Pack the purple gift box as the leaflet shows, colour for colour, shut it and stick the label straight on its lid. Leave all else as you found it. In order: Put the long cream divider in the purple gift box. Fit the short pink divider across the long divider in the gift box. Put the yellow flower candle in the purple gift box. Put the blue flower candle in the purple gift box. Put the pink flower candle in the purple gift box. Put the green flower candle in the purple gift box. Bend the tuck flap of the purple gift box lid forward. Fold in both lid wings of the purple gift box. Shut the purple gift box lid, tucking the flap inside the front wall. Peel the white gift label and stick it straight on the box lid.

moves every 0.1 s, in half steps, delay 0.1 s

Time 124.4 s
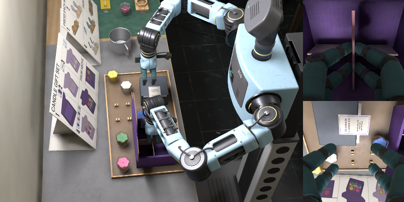C552 R506869567500600500513500401050t519467631i519533631m481533631r481467631e541824634 L512903512500600499512499401000t519507631i519493631m481493631r481507631e547838445

L502512499
L502512499
L502514499
L502512499
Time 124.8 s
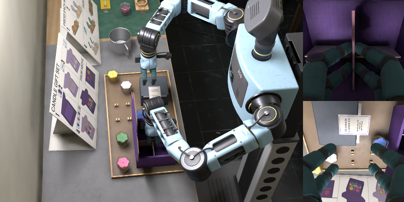C552 R506869567500600500513500401050t519467631i519533631m481533631r481467631e541824634 L512905512500600500512500401000t519507631i519493631m481493631r481507631e547839445

L504510498
hold
hold
hold
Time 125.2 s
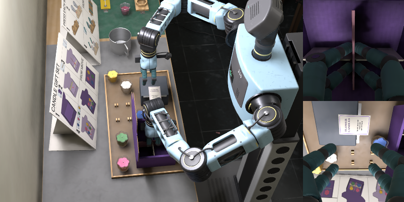C552 R506869567500600500513500401050t519467631i519533631m481533631r481467631e541824634 L512907512500600499512499401000t519507631i519493631m481493631r481507631e547839445

hold
Lt500497499i500506497m500506497r500494497
Lt500499500i500499500m500499500r500499500
Lt500502500i500498500m500498500r500502500
Lt500504500i500496500m500496500r500504500
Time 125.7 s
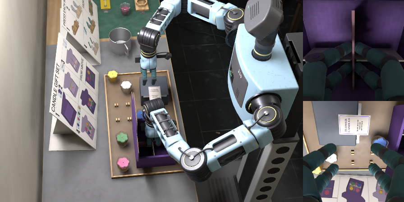C552 R506869567500600500513500401050t519467631i519533631m481533631r481467631e541824634 L512907512500600499512500401001t519507631i519490631m481491631r481508631e548839445

Lt500508500i500493500m500493500r500508500
Lt500508500r500508500
Lt500505500r500505500
Li500498500
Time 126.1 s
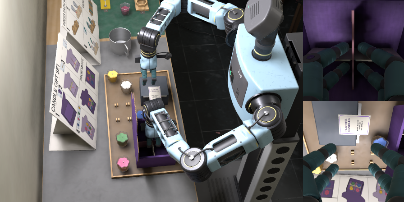C552 R506869567500600500513500401050t519467631i519533631m481533631r481467631e541824634 L512907512500600499512500401015t519516631i519484631m481485631r481515631e548839445

hold
hold
R495504507501500502500t500498500i500502500m500502500r500498500 L502486499
R484508517 L502470499
R465518533500500504500 L501442497
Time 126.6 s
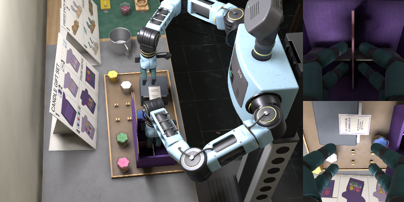C552 R505870568499600500513500401052t519466631i519534631m481534631r481466631e542824634 L512905512500600500512500401016t519516631i519484631m481484631r481516631e547839445

R448526548500500504500 L503418492t500506500i500494500m500494500r500506500
R438530555499500507500 L504408478t500517500i500483500m500483500r500517500
R436532559 L507412461r500517500
R436530559499500507500 L510426444
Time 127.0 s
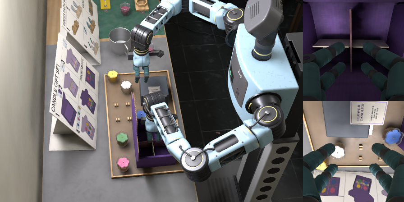C552 R495875576497600499513500401053t519465631i519535631m481535631r481465631e544825637 L512892509499600500512500401040t519529631i519472631m481472632r481527631e547834441

R435532557499500507500 L513440428e524466441
R435530557500500509500 L517450409e539468427
R435530557502500508500 L519454390e553468418
R437530558502500508500 L521456377e566472413
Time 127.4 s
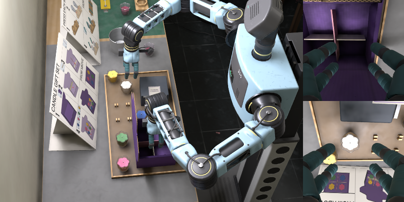C552 R484880586494600499513500401053t519465631i519535631m481535631r481465631e545826637 L514883496499600500512500401049t519533631i519467631m481467631r481533631e553828429

R436530556502500508500 L522458370e577468412
R436532559500500509500 L523456368
R434532560500500509500 L522456370
R444528553 L521458377499498498500
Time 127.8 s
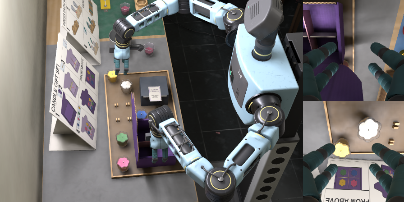C552 R473886595490600499513500401054t519465631i519535631m481535631r481465631e544827636 L517875475499600500512500401050t519533631i519467631m481467631r481533631e566823415

R459520538 L518460388
R477510521500500504500 L516470411
L512478438
L507488465500500500500
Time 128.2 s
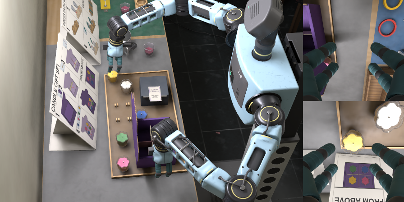C552 R468888600488599499513500401054t519465631i519535631m481535631r481465631e543828635 L520870459500600500513500401050t519533631i519467631m481467631r481533631e577820409

hold
R503500501
hold
hold
L504500500
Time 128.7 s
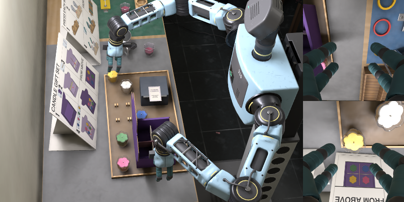C552 R468888600488599499513500401054t519465631i519535631m481535631r481465631e543828635 L520869457500600500513500401050t519533631i519467631m481467631r481533631e579820408

R502502499
R500512500
R500528500
R498546501
R498556501
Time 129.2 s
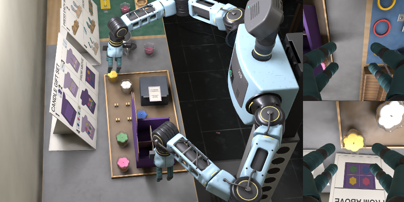C552 R468891600488599499513500401054t519465631i519535631m481535631r481465631e543829634 L520869457500600500513500401050t519533631i519467631m481467631r481533631e579820408

R500558500
R502552499500500500500
R502540499
R502528499
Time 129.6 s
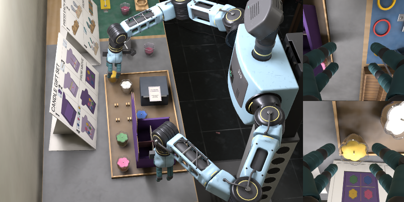C552 R467900600488599499513500401054t519465631i519535631m481535631r481465631e542833632 L520870457500600500513500401050t519533631i519467631m481467631r481533631e579820408

hold
hold
hold
Rt500505500i500495500m500495500r500505500
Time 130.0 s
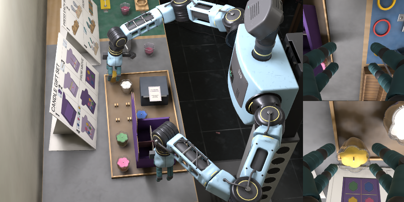C552 R467903600488599499513500401054t519465631i519535631m481535631r481465631e542833632 L520870457500600500513500401050t519533631i519467631m481467631r481533631e579820408

hold
Rt500505500i500495500m500495500r500505500
Rt500505500i500495500m500495500r500505500
Rt500505500i500495500m500495500r500505500
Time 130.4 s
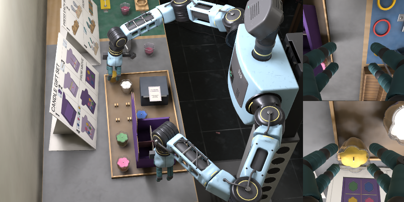C552 R467903600488599499513500401043t519471631i519530631m481530631r481470631e542833632 L520870457500600500513500401050t519533631i519467631m481467631r481533631e579820408

Rt500505500i500494500m500495500r500505500
Rt500505500i500494500m500495500r500505500
Rt500505500i500499500m500500499r500500499
Rt500504499i500493498m500492498r500507498
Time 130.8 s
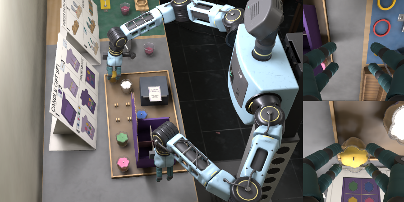C552 R467903600488599499513500401035t519475631i519527632m481527631r481473631e542833632 L520870457500600500513500401050t519533631i519467631m481467631r481533631e579820408

Rt500508497i500485495m500485496r500515496
Rt500508497i500484495m500484496r500515496
hold
hold
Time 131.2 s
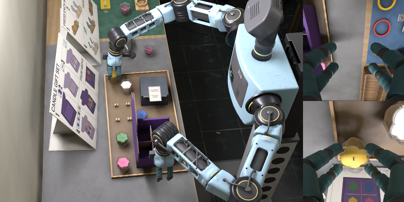C552 R467903600488599499513500401033t519476630i519525631m481526631r481474631e542833632 L520869457500600500513500401050t519533631i519467631m481467631r481533631e579820408

hold
R503484501e496488502
R504468498
R511438490
R524418477
R547414452t500508498i500485496m500485496r500515496
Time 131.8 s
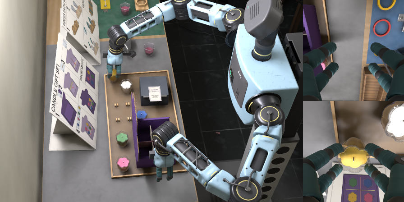C552 R468897599488599499513500401033t519476630i519525631m481526631r481474631e543830634 L520870457500600500513500401050t519533631i519467631m481467631r481533631e579820408

R569426428t500510497i500483495m500483495r500517495
R584438409t499511497i500481494m500481494r500519494
R590446399i500480494m500480494r500520494
R591452392
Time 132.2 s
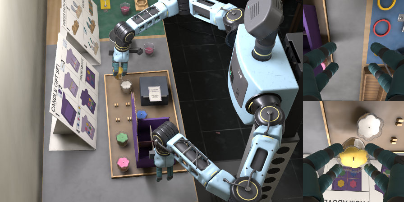C552 R478886588487599499513501401032t519477630i519525631m481526631r481474631e545827637 L520869457500600500513500401050t519533631i519467631m481467631r481533631e579820408

R589458386
R584466382e467498465
R580472377
R578476374
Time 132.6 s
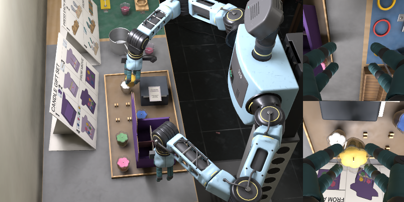C552 R492879569487599499513501401032t519477630i519525631m481525631r481474631e541827632 L520870457500600500513500401050t519533631i519467631m481467631r481533631e579820408

R572480372
R564484368
R552486362
R532488359
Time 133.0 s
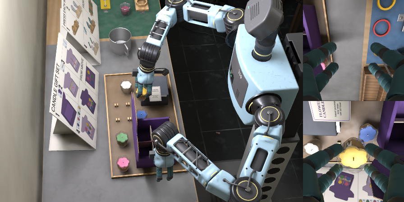C552 R503876548488599499513501401032t519477630i519525631m481525631r481474631e532829619 L520870457500600500513500401050t519533631i519467631m481467631r481533631e579820408

R517494360
R502512369
R493532387
R491544424
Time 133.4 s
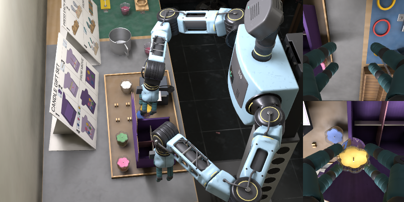C552 R505876526488599500513501401032t519477630i519525631m481525631r481474631e526831598 L520870457500600500513500401050t519533631i519467631m481467631r481533631e579820408

R494542461e499512462
R498530487e501506488 L502498504
hold
hold
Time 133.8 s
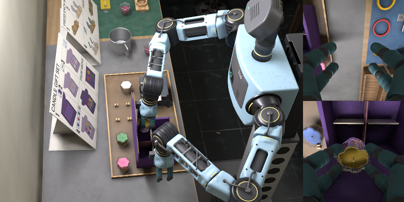C552 R504883518488599499513501401032t519477630i519525631m481525631r481474631e526832594 L520870457500600500513500401050t519533631i519467631m481467631r481533631e579820408

hold
hold
hold
hold
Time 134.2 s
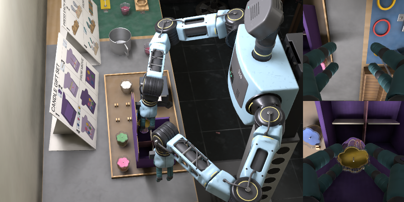C552 R504883518488599499513500401032t519477630i519525631m481525631r481474631e526832594 L520870457500600500513500401050t519533631i519467631m481467631r481533631e579820408

R503498505
R501498506
hold
hold
hold
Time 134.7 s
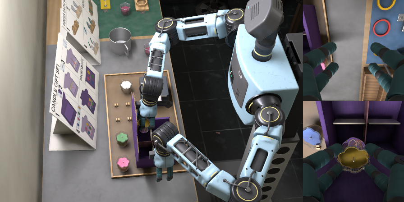C552 R504883518488599499513500401032t519477630i519525631m481525631r481474631e526832594 L520870457500600500513500401050t519533631i519467631m481467631r481533631e579820408

R504508503
R504520503
R504542503
R501560502498500501500
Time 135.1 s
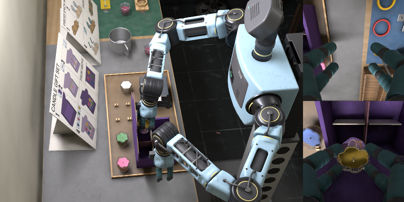C552 R504886519488599499513500401032t519477630i519525631m481525631r481474631e526834594 L520870457500600500513500401050t519533631i519467631m481467631r481533631e579820408

R501570502
R502570504
R504560503
R504548503
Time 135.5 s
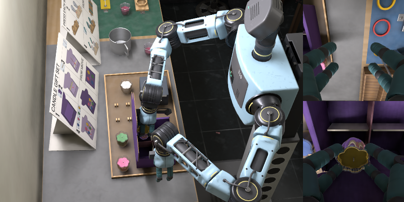C552 R504897518488599498513500401032t519477630i519525631m481525631r481474631e528838594 L520870457500600500513500401050t519533631i519467631m481467631r481533631e579820408

R504534503
R501524502t500509498i500486496m500485496r500515496
Rt500503499i500495499m500495499r500505499
R501506502t500499500i500501500m500501500r500499500
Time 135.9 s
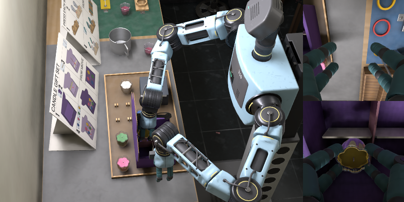C552 R504902518488599498513500401033t519476631i519525631m481526631r481474631e528841594 L520870457500600500513500401050t519533631i519467631m481467631r481533631e579820408

Rt500497500i500503500m500503500r500497500
Rt500497500i500503500m500503500r500497500
hold
hold
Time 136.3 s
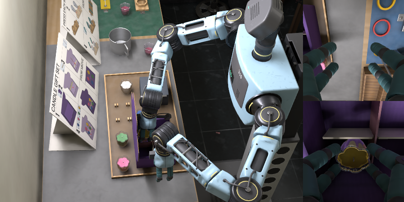C552 R504903518488599498513500401039t519473631i519528631m481529631r481471631e529841594 L520870457500600500513500401050t519533631i519467631m481467631r481533631e579820408

Rt500499500r500501500
Rt500499500i500501500r500501500
Rt500499500
Rt500499500i500501500r500499500
Rt500498500i500501500
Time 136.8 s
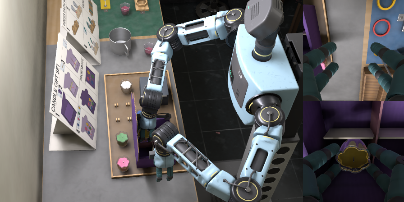C552 R504903518488599498513500401041t519472631i519529631m481529631r481471631e529841594 L520870457500600500513500401050t519533631i519467631m481467631r481533631e579820408

hold
Rm500501500
hold
R504492503
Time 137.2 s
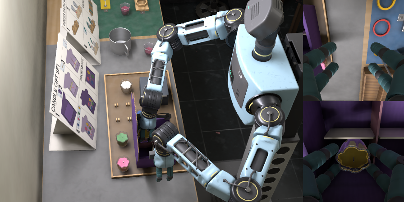C552 R504903518488599498513500401043t519470631i519529631m481529631r481470631e529841594 L520870457500600500513500401050t519533631i519467631m481467631r481533631e579820408

R504480503
R502456508t500495500i500506500m500505500r500495500
R502426517
R502416544
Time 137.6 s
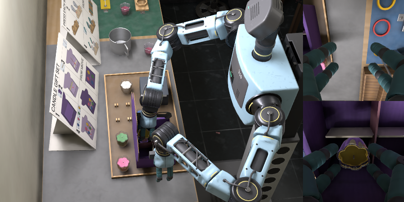C552 R504899519487599498513500401047t519468631i519531631m481531631r481469631e528839595 L520870457500600500513500401050t519533631i519467631m481467631r481533631e579820408

R503426581e502464575
R497452611501500497500e513470598
R487480623502500495500m500501500
R483498609501500493500
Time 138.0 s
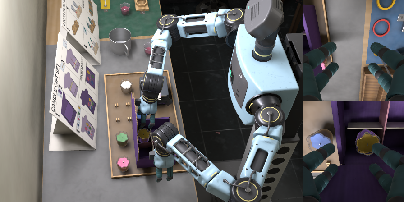C552 R503888531488599498513499401053t519465631i519535631m481534631r481466631e529834609 L520870457500600501513501401050t519533631i519467631m481467631r481533631e579820408

R484506584502500490500
R488506553
R494502528502500495500
hold
